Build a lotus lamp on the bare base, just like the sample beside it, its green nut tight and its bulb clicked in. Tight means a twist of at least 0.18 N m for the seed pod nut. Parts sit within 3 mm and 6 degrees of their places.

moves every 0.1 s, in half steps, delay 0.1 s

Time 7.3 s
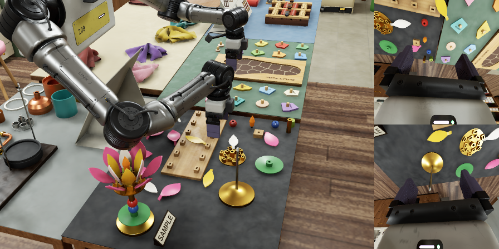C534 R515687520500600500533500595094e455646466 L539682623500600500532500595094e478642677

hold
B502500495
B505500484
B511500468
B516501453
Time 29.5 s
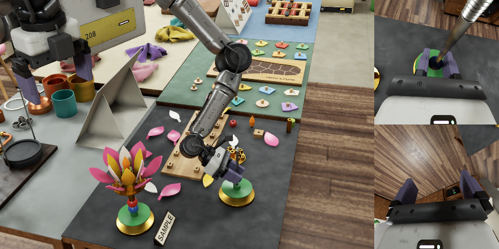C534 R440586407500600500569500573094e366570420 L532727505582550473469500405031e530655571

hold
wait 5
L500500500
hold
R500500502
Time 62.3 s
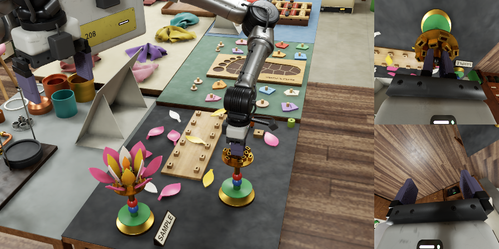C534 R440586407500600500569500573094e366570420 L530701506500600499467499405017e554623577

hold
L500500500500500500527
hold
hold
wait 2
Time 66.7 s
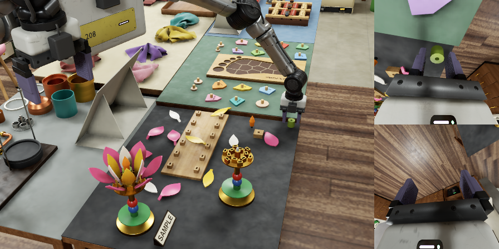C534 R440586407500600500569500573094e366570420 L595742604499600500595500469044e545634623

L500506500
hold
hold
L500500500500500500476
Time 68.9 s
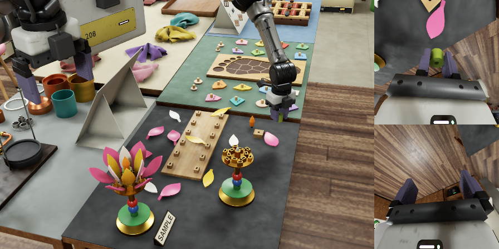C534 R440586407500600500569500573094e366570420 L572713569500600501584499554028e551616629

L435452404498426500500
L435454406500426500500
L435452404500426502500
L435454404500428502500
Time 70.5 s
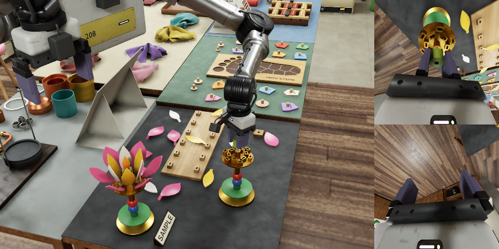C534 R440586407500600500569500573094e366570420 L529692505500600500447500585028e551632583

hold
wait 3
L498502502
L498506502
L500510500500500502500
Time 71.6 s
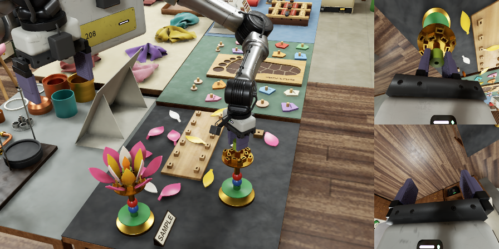C534 R440586407500600500569500573094e366570420 L530695506499600500447499585028e550634583

hold
L500500498
hold
L500500500
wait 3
L500500498498546500500
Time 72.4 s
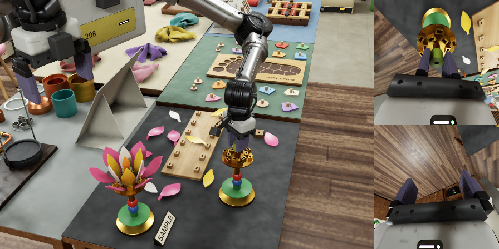C534 R440586407500600500569500573094e366570420 L530695506499600500447499585028e550634583

L500500498498592500500
L500500498498608500500e512472490
L500500500498608500500
R500500500 L500500500498608500500
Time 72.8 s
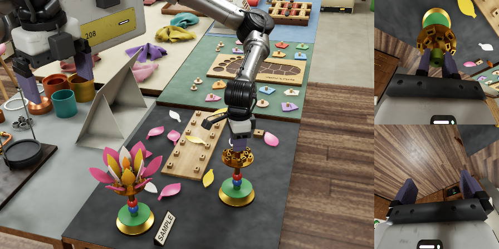C534 R441586407500600500569500573094e365570420 L530695506499600500509500600028e552629582

L500500500498608500500
L500500500498608500500e512470488
L500500500498608500500
L500500500500610500500
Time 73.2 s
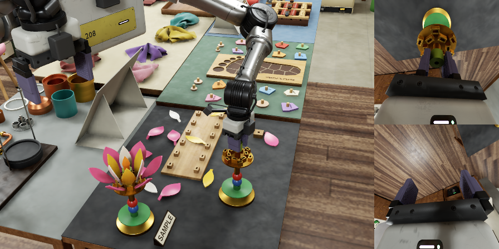C534 R441586407500600500569500573094e366570420 L530695506500600500579500562028e554623579

L500500500500610500500
L500500500498610500500
L500500500500608500500e506474488
L502500500500608500500
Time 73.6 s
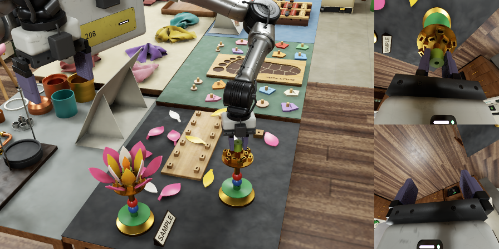C534 R441586407500600500569500573094e366570420 L529696506500600500599500484028e555619577

L502500500500610500500
L502500500500610500500
L502500500498608500500e504476486
L502500500498608500500
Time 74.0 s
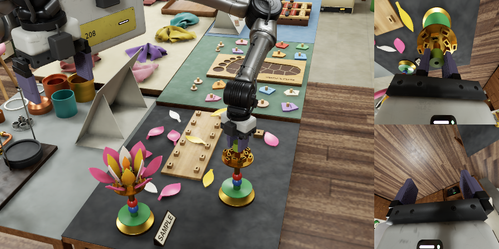C534 R440586407500600500569500573094e366570420 L529696506499600500556500417028e556614574

L502500500498608500500
L502500500498610498500
L502500500498610498500
L502500500498608500500e502476486
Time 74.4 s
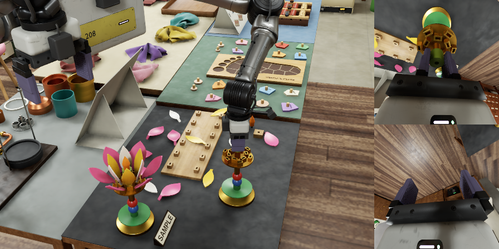C534 R440586407500600500569500573094e366570420 L529696506499600500477500403028e557610572

L502500498498608500500
L502500498498608500500
L502500498498610500500
L502500498498610500500
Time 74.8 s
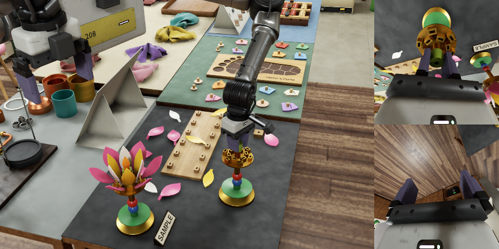C534 R440586407500600500569500573094e366570420 L529696506500600500413500450028e557605569

L502500498498602500500e499480484
L502500498498564500500
hold
hold
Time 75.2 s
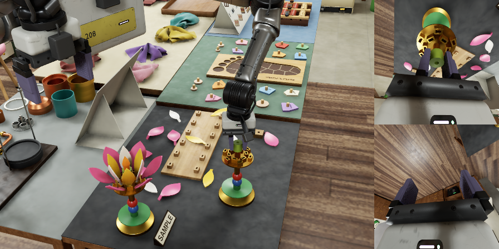C534 R441586407500600500569500573094e366570420 L529696506500600500400500507028e557603567

hold
L500500498500500500510
L500500498500500500506
hold
hold
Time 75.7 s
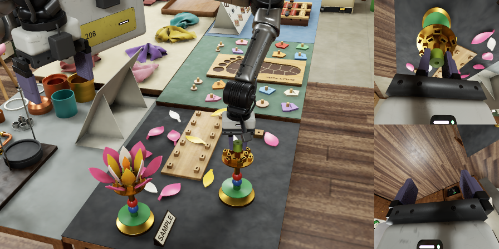C534 R441586407500600500569500573094e366570420 L530696506500600500400500508034e557603567

L500500500
hold
L500500500500474500500
L500500500500428500500
L500500500500398500500
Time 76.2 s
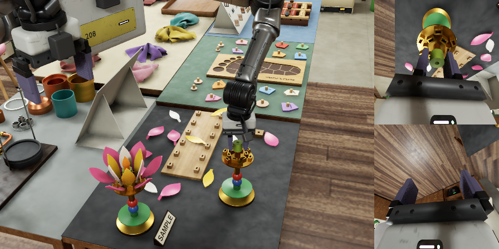C534 R441586407500600500569500573094e366570420 L530696506500600500400500492034e557604568

L500500500500388500500
L500500500500386500500e500516510
L500500500500388500500
L500500500502388500500
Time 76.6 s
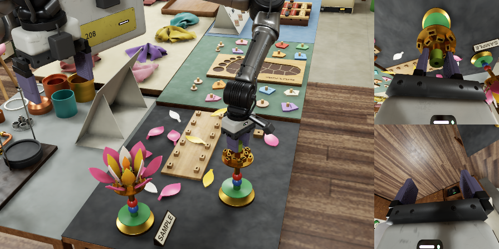C534 R441586407500600500569500573094e366570420 L530696506500600500439500421034e557608571

L500500500500388500500
L500500500500386500500e498518510
L500500500500386500500
L500500500500388500500
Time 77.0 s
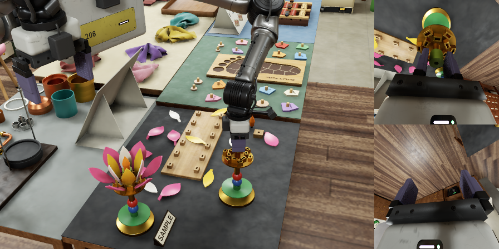C534 R441586407500600500569500573094e366570420 L530695506500600500520500402034e557613574

L498502500500388500500
L500500500500386500500e496520510
L500500500500388500500
L502500500500388500500
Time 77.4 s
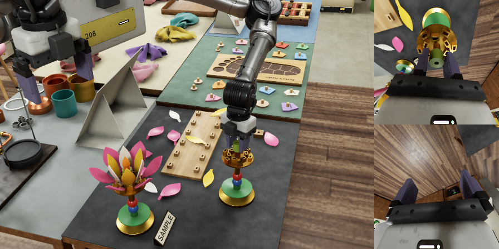C534 R440586407500600500569500573094e365570420 L530695506500600500587500450034e556618576

L500502502502388500500e496520510
L500500500500388500500
L500500498500386500500
L498500500500386500500
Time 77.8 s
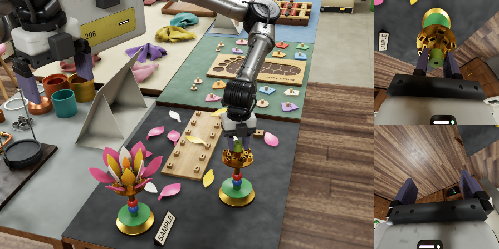C534 R441586407500600500569500573094e366570420 L530695506500600500595500532034e554623579

L498500500500386500500e492522510
L500500500500388500500
L502500500500388500500
L500502500500388500500e492524514
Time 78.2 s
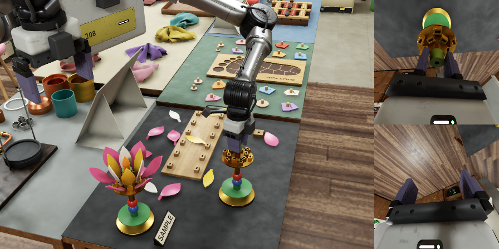C534 R441586407500600500569500573094e366570420 L530695506500600500538500593034e552629581

L500500500500386500500
L500500500500386500500
L498500500500388500500e488526510
L500500500500414500500
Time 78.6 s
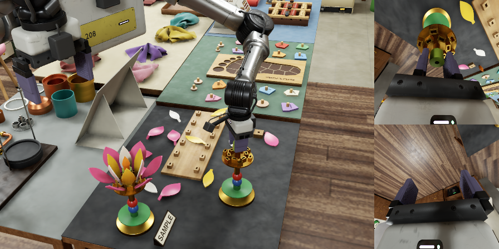C534 R441586407500600500569500573094e366570420 L530696506499600500455500589034e550634583

L500500500500458500500
hold
hold
hold
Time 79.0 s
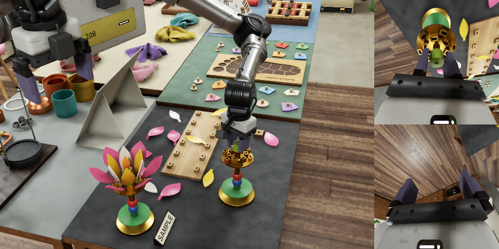C534 R441586407500600500569500573094e366570420 L529696506499600500431500572034e549636584

L502500500500502500489
hold
L500500500
hold
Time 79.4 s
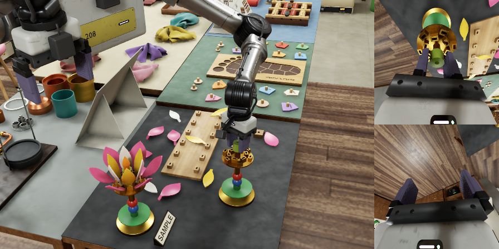C534 R441586407500600500569500573094e366570420 L530696506499600500432499573029e549635584

hold
hold
L500500498500522500500
L500500498500564500500
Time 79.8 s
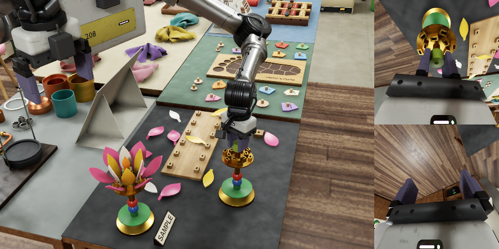C534 R441586407500600500569500573094e366570420 L530696506499600500436499577028e549635584

L500500498500594500500e512474490
L500500498500604500500
L500500498498606500500
L500500500498606500500e512474490
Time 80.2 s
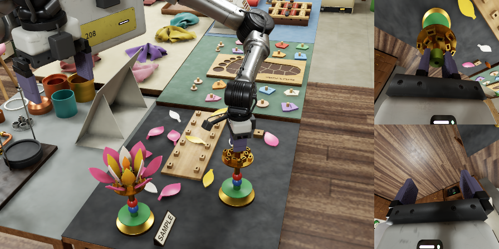C534 R441586407500600500569500573094e366570420 L530696506500600500506500600028e551630582

L500500500500606500500
L500500500500604500500
L500500500500604500500
L500500500500604500500e508474488
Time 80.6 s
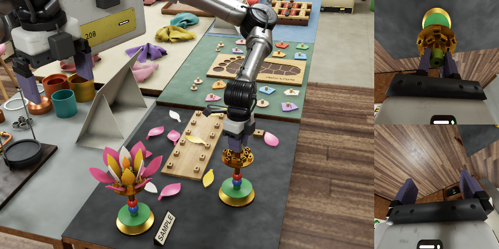C534 R441586407500600500569500573094e366570420 L530696506500600500575500566028e554625580

L500500500500606500500
L500500500500604500500
L500500500498604500500e506478490
L500500500500606500500
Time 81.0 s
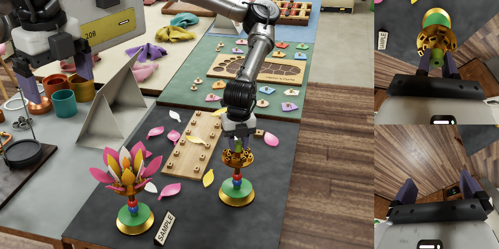C534 R441586407500600500569500573094e366570420 L529696506500600500600500494028e555620577

L502500502500606500500
L502500502500604500500e506476490
L502500500500604500500
L502500500500604500500
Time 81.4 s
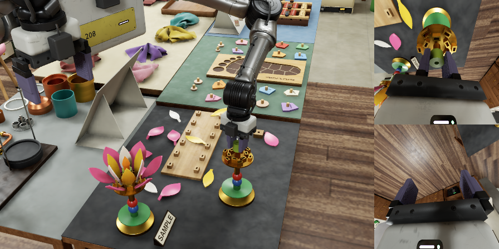C534 R440586407500600500569500573094e366570420 L529696506500600500565500424028e556615575

L502500500500606500500
L502500500500606500500e502478486
L502500500500604500500
L502500500500604500500
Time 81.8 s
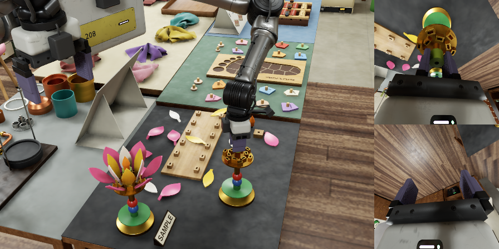C534 R441586407500600500568500573094e366570420 L529696506500600500492500400028e557611572

L502500500498604500500e502478488
L502500500498606500500
L502500498500606500500
L502500498500604500500
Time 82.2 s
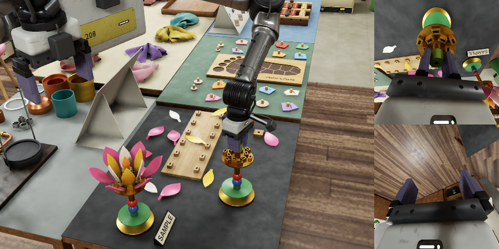C534 R440586407500600500569500573094e366570420 L529696506500600500423500436028e557607569

L502500498498604500500
L502500498498604500500e499480484
L502500498500582500500
L502500498500540500500
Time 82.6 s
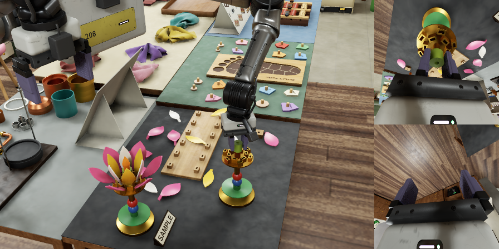C534 R441586407500600500569500573094e366570420 L529696506500600500400500502028e557603567

hold
hold
L500500498500498500510
L500500498500498500506
hold
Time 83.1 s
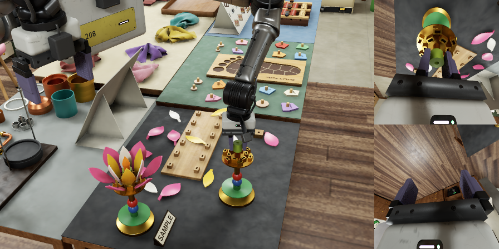C534 R441586407500600500569500573094e366570420 L529696506500600500400500507028e557603567

hold
L500500500500492500500
L500500500500452500500
L500500500500410500500
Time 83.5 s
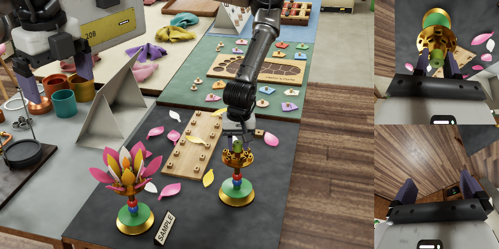C534 R441586407500600500569500573094e366570420 L530696506500600500400500500034e557604567

L500500500500392500500
L500500502500388500500e500516510
L500500500500386500500
L500500498500388500500
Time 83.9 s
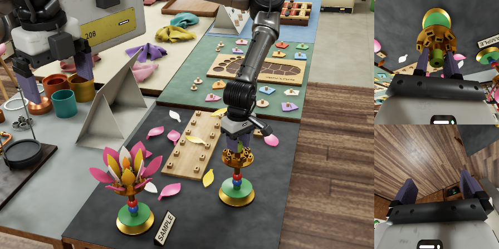C534 R441586407500600500569500573094e366570420 L530696506500600500431500427034e557608570

L500502500500388500500
L500500502500388500500e500518514
L500500502500386500500
L500500500500386500500
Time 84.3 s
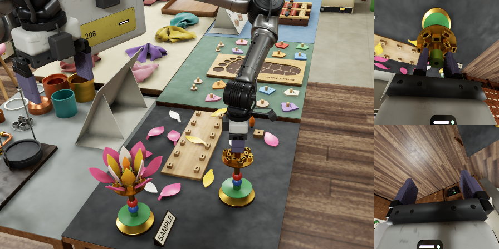C534 R440586407500600500569500573094e366570420 L530696506500600500509500400034e557612573

L500500500502388500500e496522510
L500500500502388500500
L500500498500386500500e496520510
L500502500500386500500
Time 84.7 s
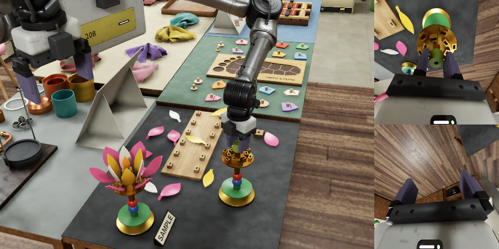C534 R441586407500600500569500573094e366570420 L530696506500600500581501441034e556617576

L500500500500388500500
L500500500500388500500e496520512
L500500500500388500500
L500500500500388500500
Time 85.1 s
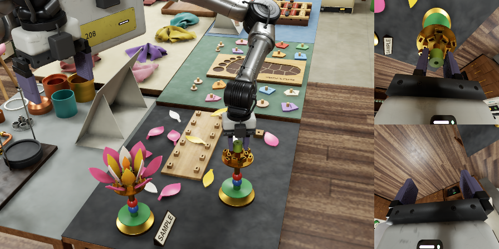C534 R440586407500600500569500573094e366570420 L530696506500600500597500522034e555622578

L498500500500386500500
L498502500500386500500e492522510
L500502500500388500500
L502500500500386500500
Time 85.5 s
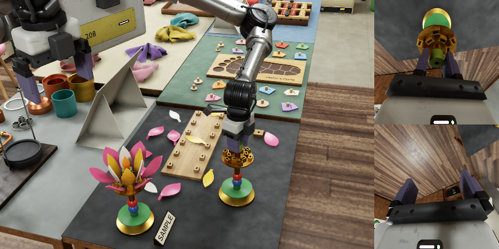C534 R441586407500600500569500573094e366570420 L529696506500600500547500588034e553628581

L500500502502386500500e490524510
L500500500500388500500
L500500498500388500500
L500500500500396500500e488524508
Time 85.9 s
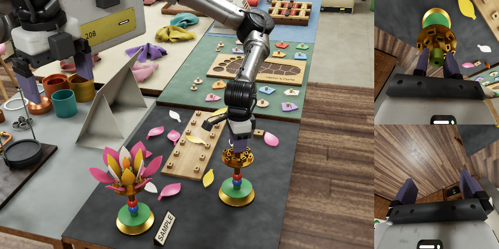C534 R441586407500600500569500573094e366570420 L530696506500600500465500594034e550634583

L500500500500434500500
L500500500
hold
hold
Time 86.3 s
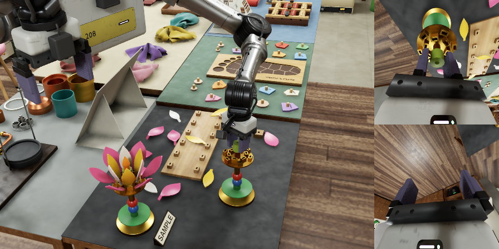C534 R441586407500600500569500573094e366570420 L530696506499600500431500572034e549635584

L500500500500500500489
hold
hold
hold
hold
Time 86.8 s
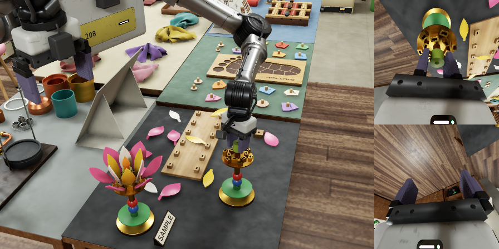C534 R441586407500600500569500573094e366570420 L529696506499600500431499572028e549635584

hold
L500500500500524500500
L500500498500566500500
L500500498500594500500e512474490
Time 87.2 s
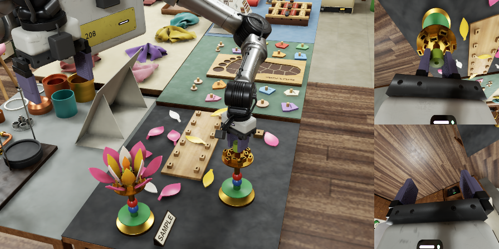C534 R441586407500600500569500573094e366570420 L529696506499600500442499581028e550634583

L500500500498604500500
L500500500498604500500
L500500500500604500500e512474488
L500500500500606500500
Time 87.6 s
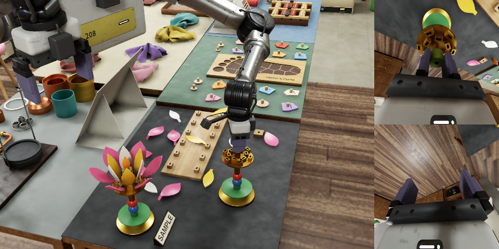C534 R441586407500600500569500573094e366570420 L529696506499600500515500599028e552628581

L500500500500606500500
L500500500500604500500
L500500500500604500500e508474488
L500500500498604500500
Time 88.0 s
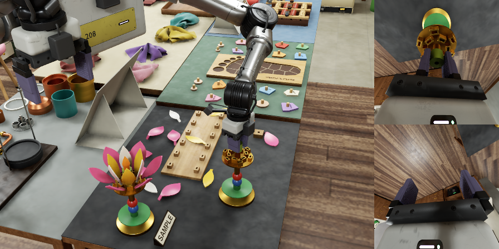C534 R441586407500600500569500573094e366570420 L529696506500600500581500559028e554623579

L500500500498604500500
L500500500500606500500e506476488
L502500500500606500500
L502500500500604500500
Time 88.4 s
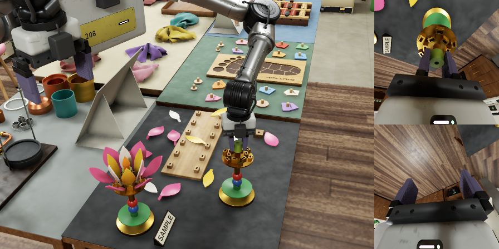C534 R441586407500600500569500573094e366570420 L529696506500600500599500483028e555619577

L502500500500604500500
L502500500500606500500e504478486
L502500500500604500500
L502500500500604500500
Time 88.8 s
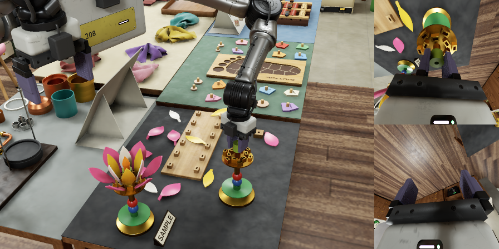C534 R440586407500600500569500573094e366570420 L529696506499600500558501418028e556614574

L502500500500604500500e503476484
L502500500498604500500
L502500500498604500500
L502500500498606500500
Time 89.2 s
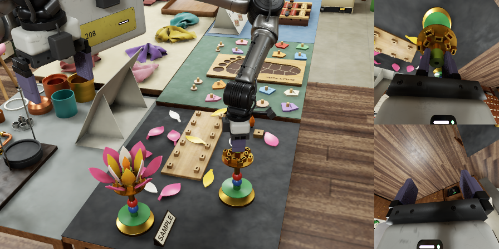C534 R440586407500600500569500573094e366570420 L529696506499600500483500401028e557610572

L502500500500606500500e501478484
L502500500498604500500
L502500500498604500500
L502500500500606500500
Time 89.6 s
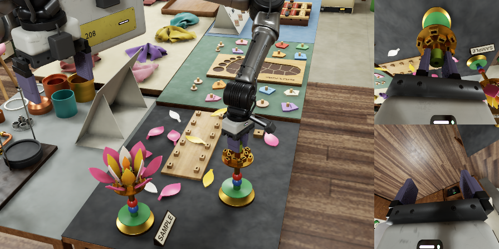C534 R440586407500600500569500573094e366570420 L529696506499600500418500443028e557606569

L502500500500606500500e499482484
L502500498500580500500
L502500498500538500500
hold
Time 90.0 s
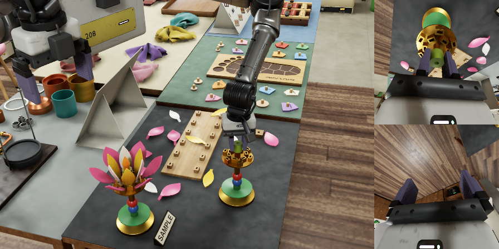C534 R440586407500600500569500573094e366570420 L529696506500600500400500505028e557603567

hold
L502500500500500500510
L502500498500500500506
hold
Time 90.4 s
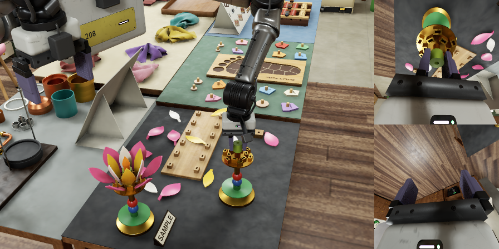C534 R440586407500600500569500573094e366570420 L529696506500600500400500507029e557603567

L498500500
L498500502500492500500
L500500500500452500500
L500500500500410500500
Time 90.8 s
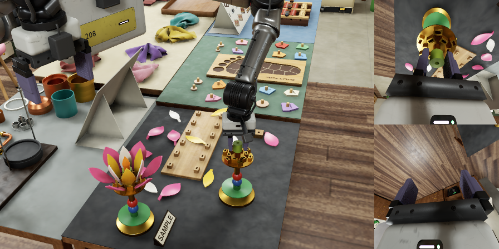C534 R441586407500600500569500573094e366570420 L530696506500600500400500500034e557604567

L500500500500390500500e502516514
L500500500500388500500
L500500500500388500500
L498500500500386500500e500518512
